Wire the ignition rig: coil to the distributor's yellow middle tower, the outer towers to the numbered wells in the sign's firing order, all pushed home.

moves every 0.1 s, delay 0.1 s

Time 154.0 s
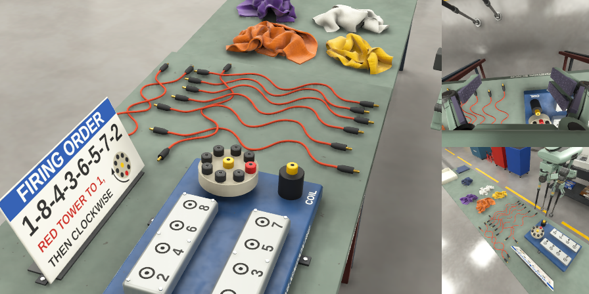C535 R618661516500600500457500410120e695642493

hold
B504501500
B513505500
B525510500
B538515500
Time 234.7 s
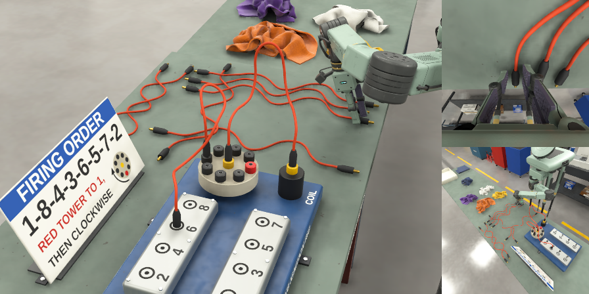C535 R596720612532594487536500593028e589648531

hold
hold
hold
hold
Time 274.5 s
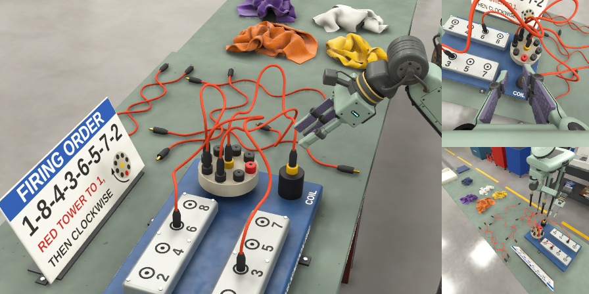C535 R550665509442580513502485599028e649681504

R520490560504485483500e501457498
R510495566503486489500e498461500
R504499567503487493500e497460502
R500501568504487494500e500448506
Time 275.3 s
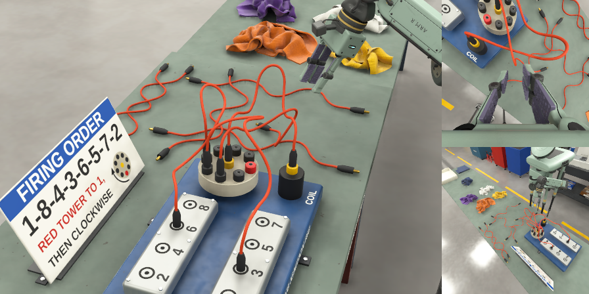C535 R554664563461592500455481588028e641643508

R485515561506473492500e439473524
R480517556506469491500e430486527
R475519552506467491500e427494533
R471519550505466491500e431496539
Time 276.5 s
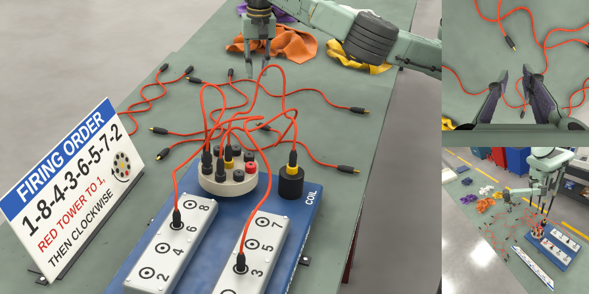C535 R524690617501600494401500485028e580636550

R497520504502497500500
R499510501501499501500
hold
hold
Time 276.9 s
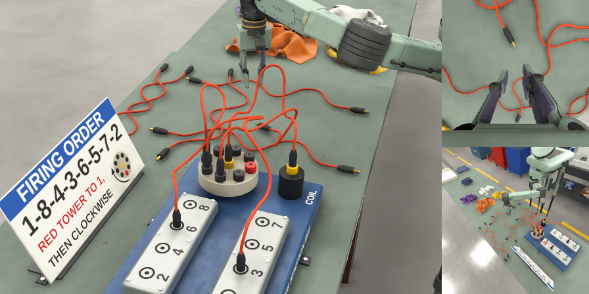C535 R523695619501600495402500482028e578638550

B501500500
B506494500
B516485500
B524476500
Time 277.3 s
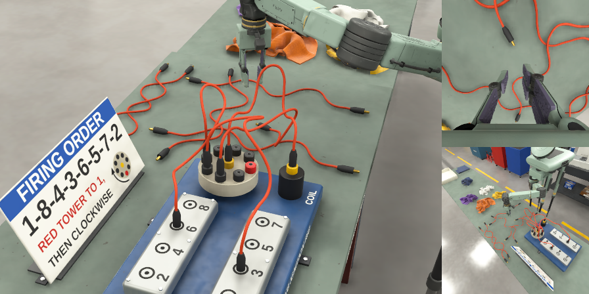C535 R522695621500600496402500483028e577638553

B527474500
B523478500
B514487500
hold
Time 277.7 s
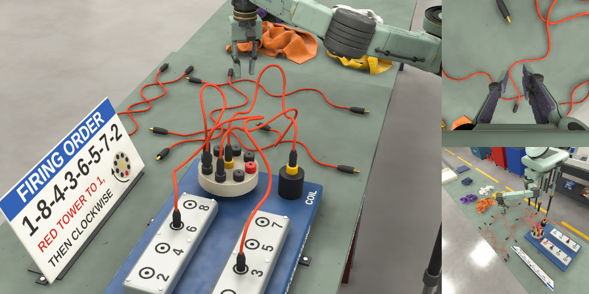C535 R517695634501600495402500483028e572638566

hold
hold
hold
hold
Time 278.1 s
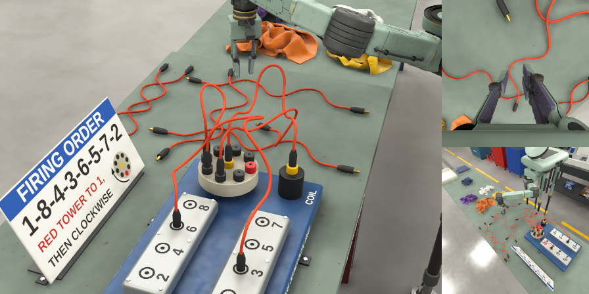C535 R518695634501600495402500483028e573638565

hold
R501499498501500500500
R504498490504497500500
R509497479508494501500
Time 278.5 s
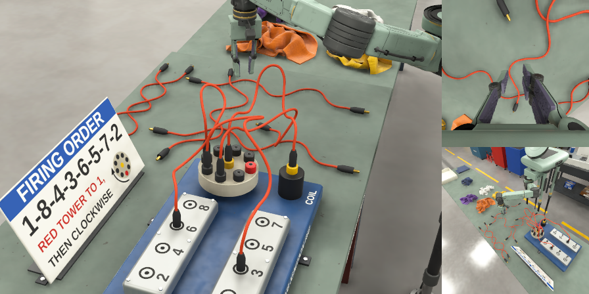C535 R518695633501600497402500482028e574639563

R513498466514490503500
R516499457517487504500
R519502451518482505500
R522505449516477506500
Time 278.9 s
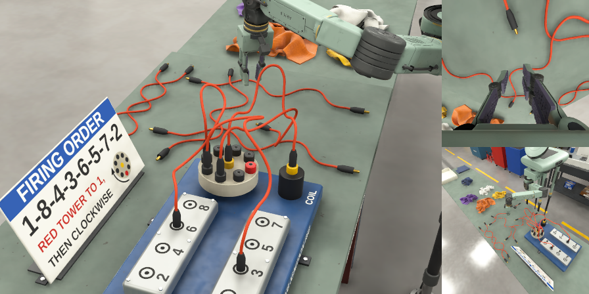C535 R524694619495599516406500467028e586642547

R522510454512476506500e564521454
R519515462508479505500e557507470
R514524473505484503500e547484486
R510530482502490502500e533468499
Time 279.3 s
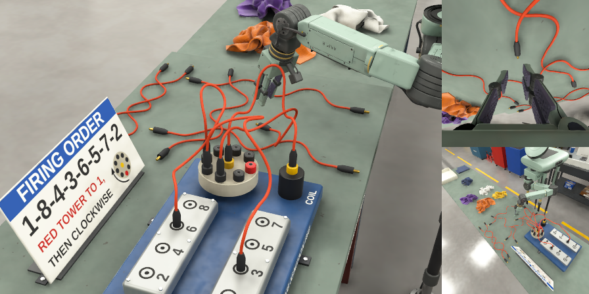C535 R533701600478594527422500437028e617646527

R506529490501494501500e518473504
R502523496e505486504
R500513499
R500504500
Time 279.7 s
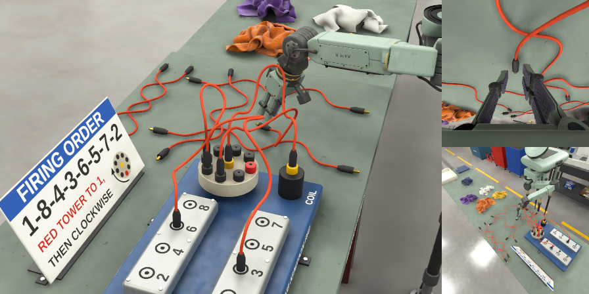C535 R534711597476593527426500433028e621639528

hold
hold
R496489499497503496500
R490476498495507492500e477499508
R483461492492509488500e465498514
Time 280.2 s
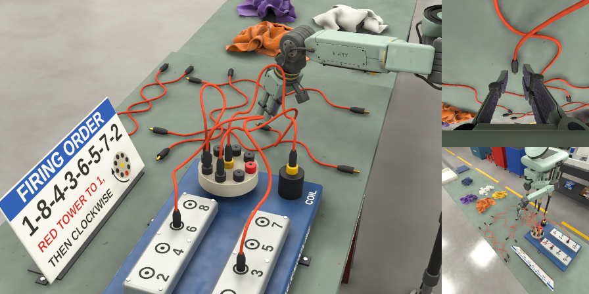C535 R533708597480595525424501435028e620638529

R478454484489507486500e459496519
R475452475486503487500e459492524
R475457469485499489500e461496524
R478467469485496492500e468498521
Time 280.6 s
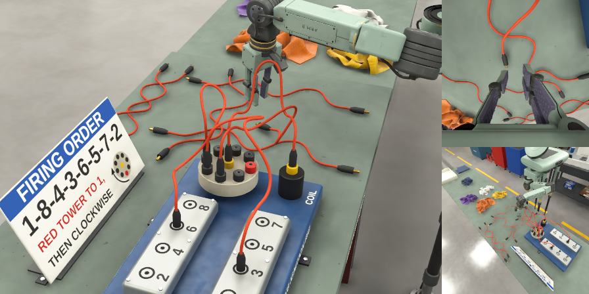C535 R523688587500600508420505440028e601637538

R481474473486495494500e474497519
R485481477487495495500e480494518
R490487483490496497500
R495493491
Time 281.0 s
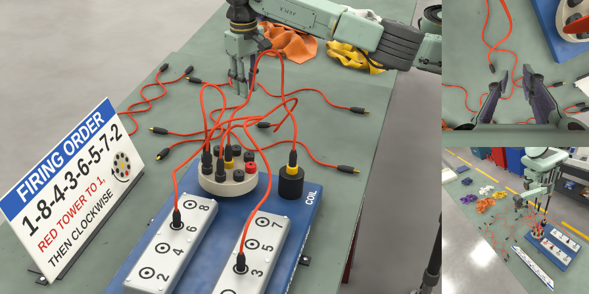C535 R517680579508600494424502435028e593636544

R498497496
R499500499499500500500
hold
hold
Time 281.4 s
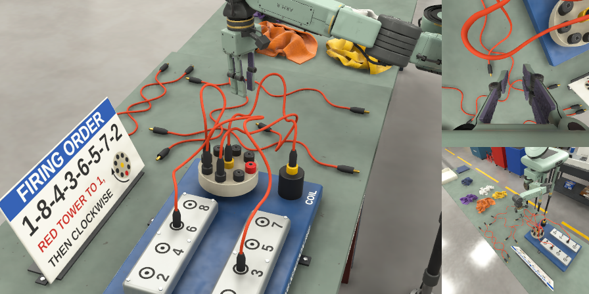C535 R516678577508599491425500434028e592634546

hold
Re496511497
Re493519495
Re492520496
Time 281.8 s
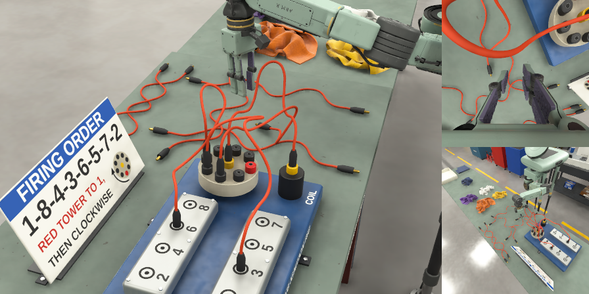C535 R516678577508599491425500434028e591638545

R500501500
hold
hold
hold
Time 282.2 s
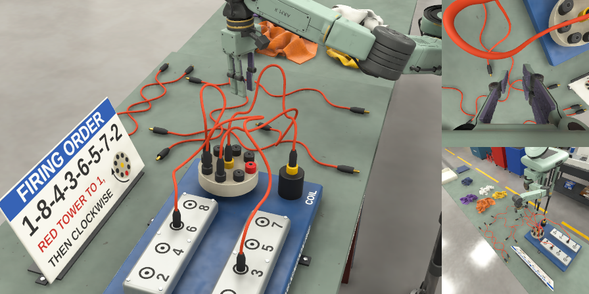C535 R516679577508599490425500434028e590641544

B499496500
B496489500
B493479500
B491471500
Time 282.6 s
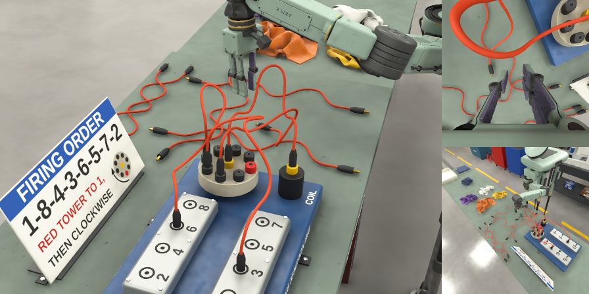C535 R518679579508599491425500434028e591641546

B489465500
B489464500
B489465500
B491469500
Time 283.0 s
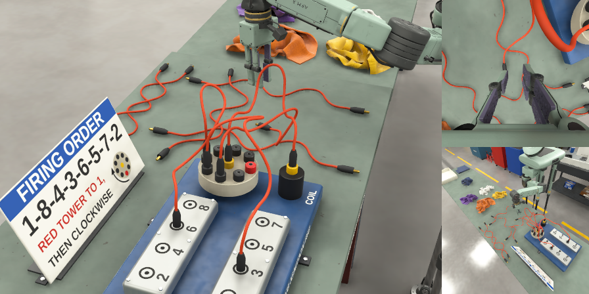C535 R530678592508599490425500434028e603640559

B493477499
B495486499
hold
hold
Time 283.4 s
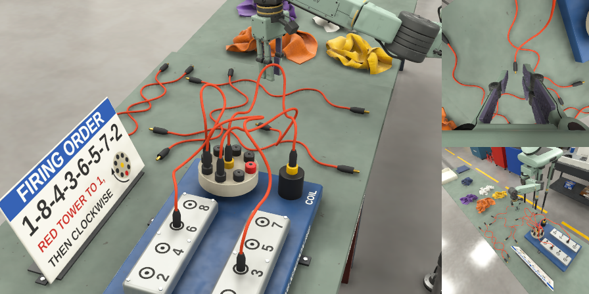C535 R535678597508599490425500434028e608640564

hold
hold
hold
hold
hold
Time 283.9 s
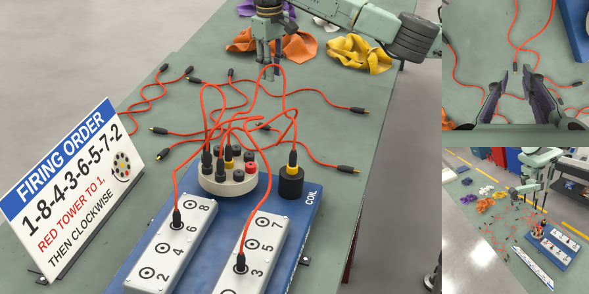C535 R534679597508599490425500434028e608640564

R499509500504501504500e509501492
R499519500508501507500e519504483
R499528499512501510500e523515476
R498533501513500511500
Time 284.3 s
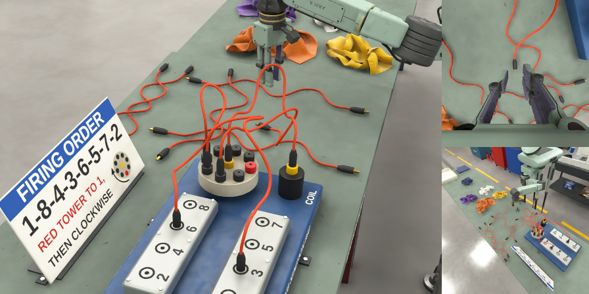C535 R534685597499600500424499435028e614643558

R499534502512499510500
R500533502510499508500
R501534501506499505500
R501536501503500502500
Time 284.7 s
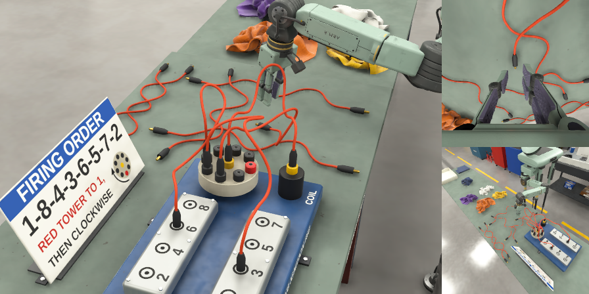C535 R534699598488598513425500434028e621655550

R500531501501500501500
R500522500
R500512500
R500504500
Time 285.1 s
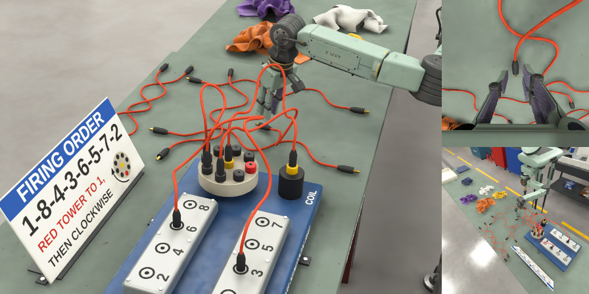C535 R534709598487598514425500434028e622659549

hold
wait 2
R500513501500498500500
R500525501500496499500
R500527501500496499500
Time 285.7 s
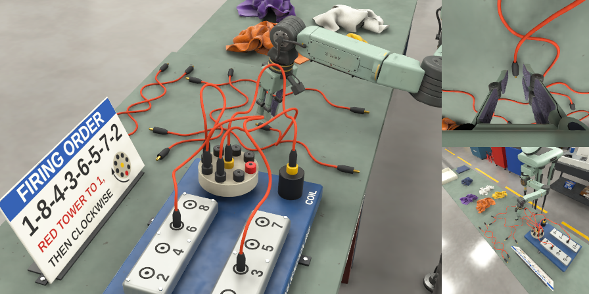C535 R534713598487598514426500433028e622662549

R500520501
R500511500
hold
hold
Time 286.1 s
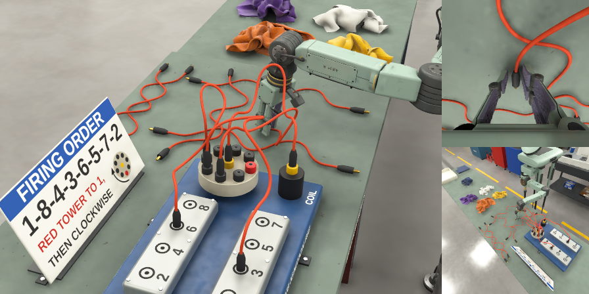C535 R534720598487598514428500431028e622664548

R500500500500500500472
hold
hold
hold
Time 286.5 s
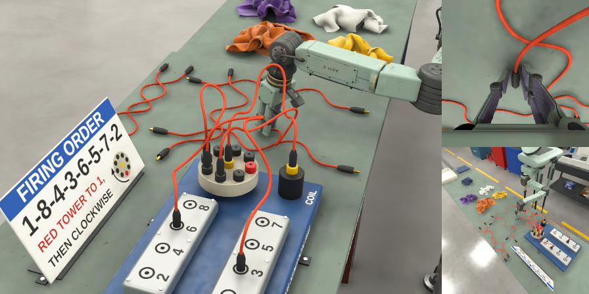C535 R534720598487598514428500431022e622664548

hold
hold
hold
hold
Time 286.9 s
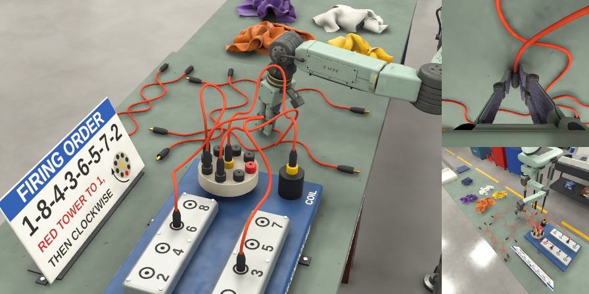C535 R534720598487598514428500431016e622664548

hold
hold
R500485500e499496501
R500470500
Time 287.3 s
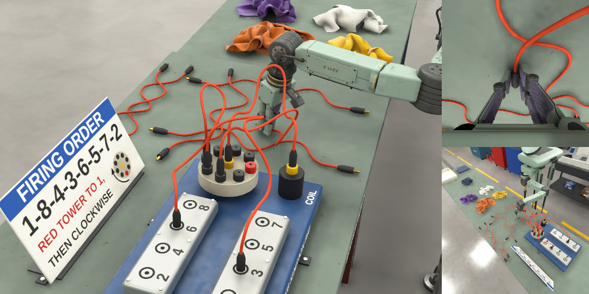C535 R534720598487598514428500431016e622664548

R501463499499501500500
R503465497498503500500
R508464492496509499500
R514459486493516499500
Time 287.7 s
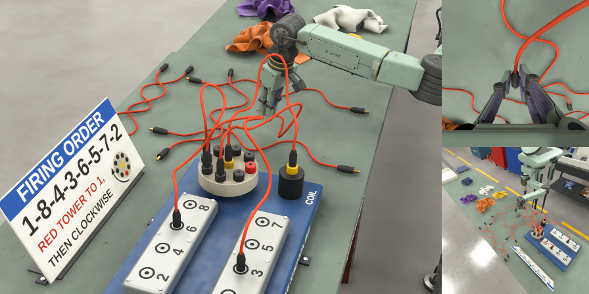C535 R535705597487598512426499433016e623656549

R521454479490523500500
R525450474488528500500
R526448470486531501500e522475498
R525447468485532502500e525477498
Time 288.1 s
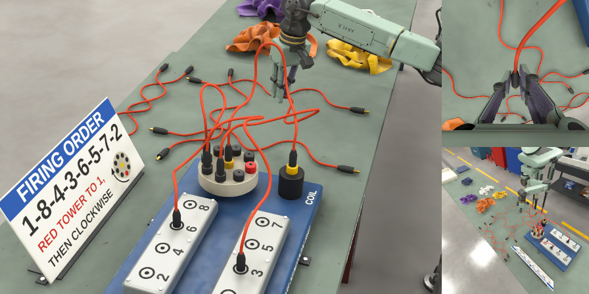C535 R543685588489599501407491463016e630645549

R520448465485531503500e525480498
R515447463484531503500
R508448460484530504500
R502449459484529505500e516490500
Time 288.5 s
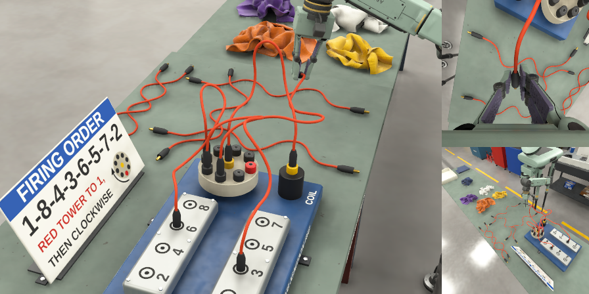C535 R551666575483598488401483505016e638638548

R497450457484527506500e512495499
R493450455483527507500e508498499
R488453453483525507500e506499499
R484457451483524507500
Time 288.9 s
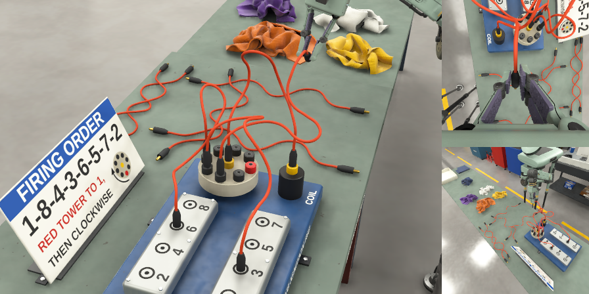C535 R551644558468592476414482547016e644635548

R479463449484523508500
R476468448485521508500
R473474448486519508500
R472479451487517507500
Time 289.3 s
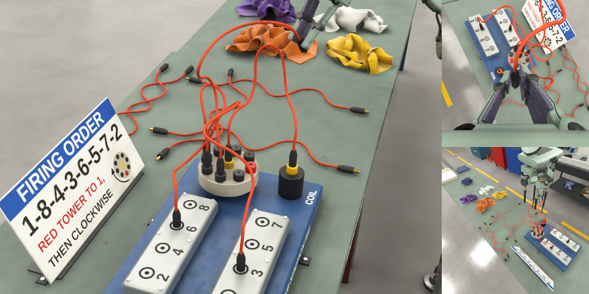C535 R543628537450582471436488575016e644634548

R475486457489513506500
R477490463490510505500
R482495473493507503500
R486498481495504502500
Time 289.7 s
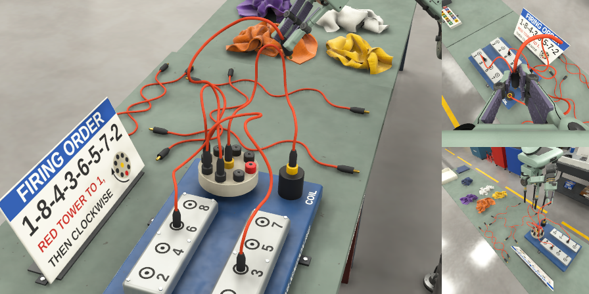C535 R533621519439573470453497588016e639635550

R492499490497502502500
hold
hold
hold
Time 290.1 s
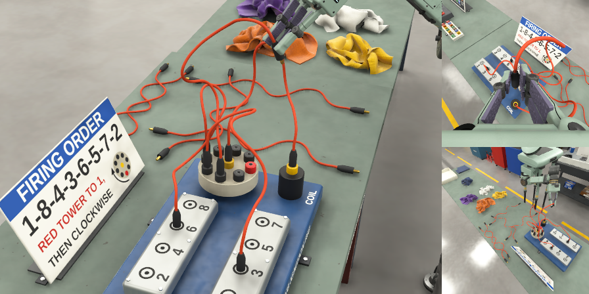C535 R530620514436570469457500590016e636635550

hold
Re496503500
Re491509499
Re488512498
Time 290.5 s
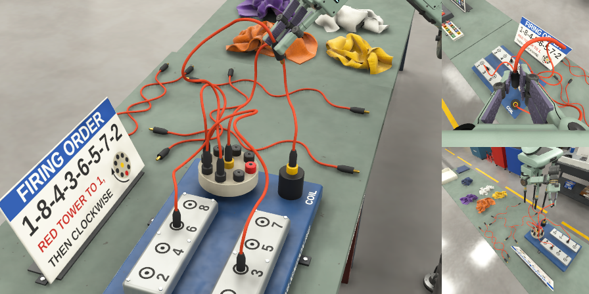C535 R530620514436570469457500590016e636635550

hold
hold
R500500500
hold
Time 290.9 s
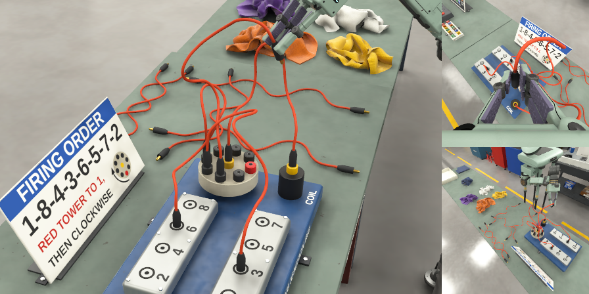C535 R530620514436570469457500590016e633639550

hold
B500502500
B501507500
B503515500
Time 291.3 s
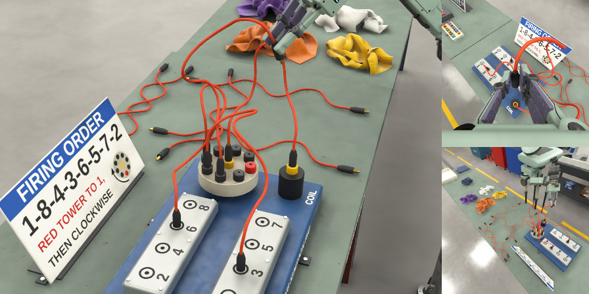C535 R529620513436570469457500590016e633639550

B504524500
B505531501
B505535501
B506538501
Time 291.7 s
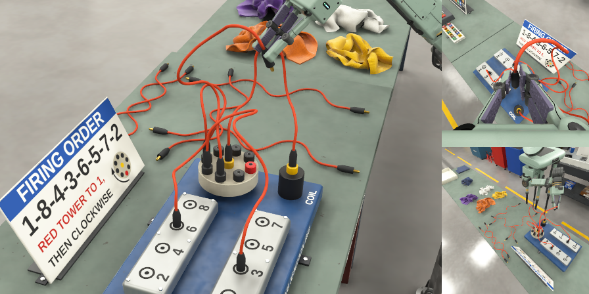C535 R522620503436570469457500590016e626639539

B506539500
B507540500
B506538500
B506534501
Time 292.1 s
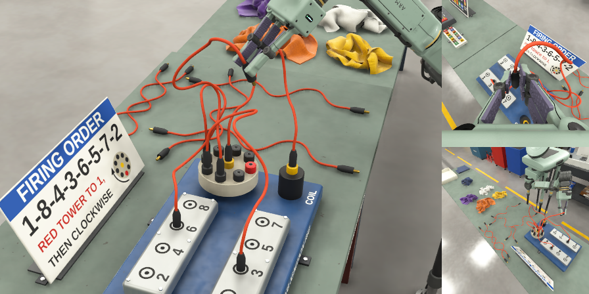C535 R513621489436570469457500590016e616639525

B505529501
B504522501
B502515500
hold
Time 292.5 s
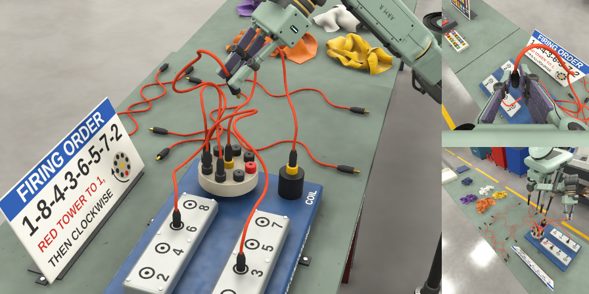C535 R507621480436570469456500590016e612639518

hold
hold
hold
hold
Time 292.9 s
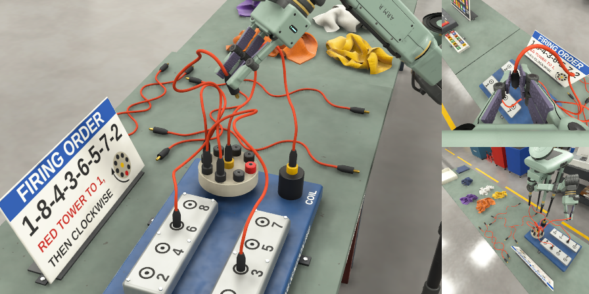C535 R507620480436570469456500590016e611639517

hold
hold
R503510495500502500500
R504523488500505500500
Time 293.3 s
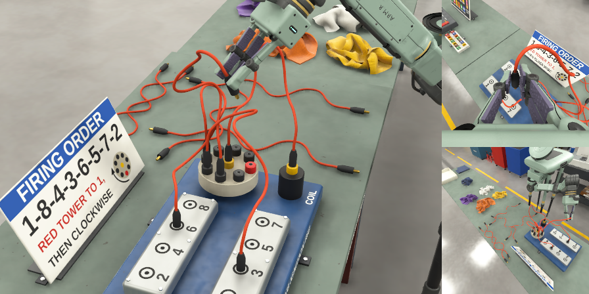C535 R507621480436570469457500590016e611639517

R503539482500509501500
R498549480500511502500
R487554483500512504500
R476553487500512506500
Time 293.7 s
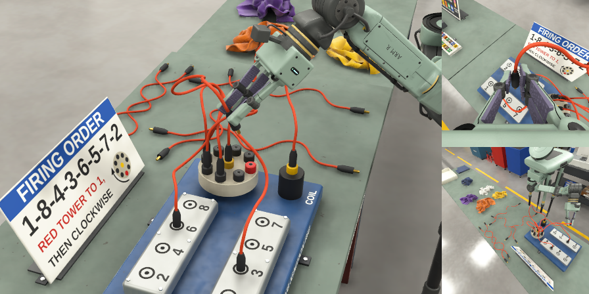C535 R507640472430568479471499596016e616654510

R465548491499510508500
R458543492498507510500
R452537492497504512500
R450532493496502514500
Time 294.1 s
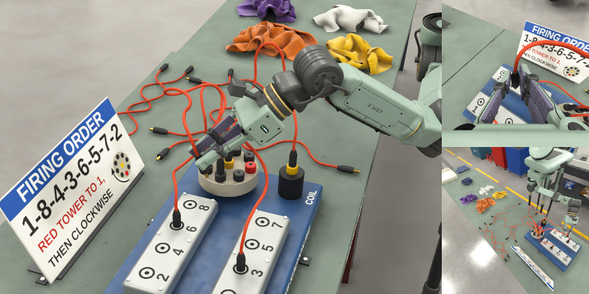C535 R490659468420558487482498598016e609669511

R456530494496500515500
R465532495496499515500
R480535497497499513500
R493538500498500510500
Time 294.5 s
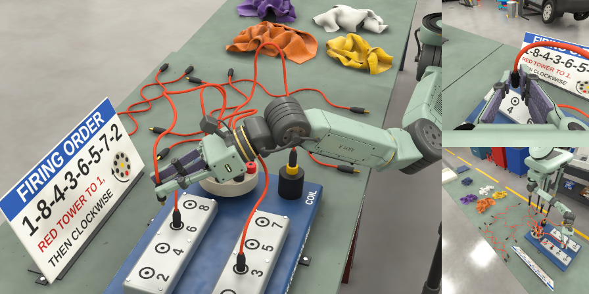C535 R475672466410541484483500598016e605683513

R502540501499500507500
R504539501
R503533500
R502525500
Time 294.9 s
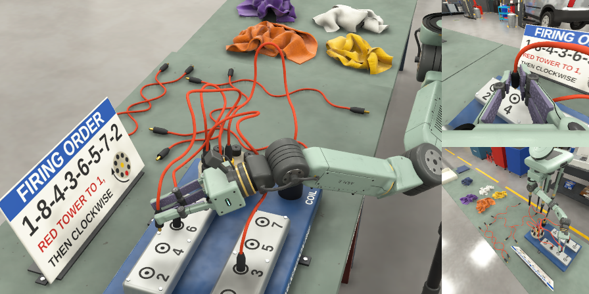C535 R476688467408535484483500598016e609697514

R501514500
hold
hold
hold
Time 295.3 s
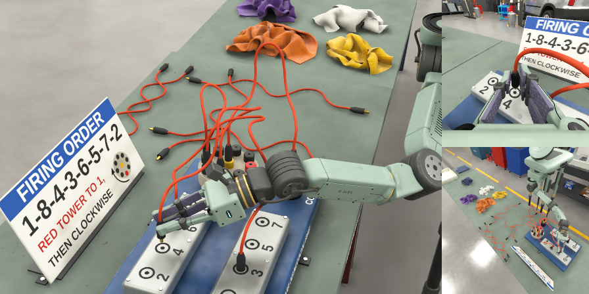C535 R476692467408535484483500598016e610699515

hold
hold
R501500500
hold
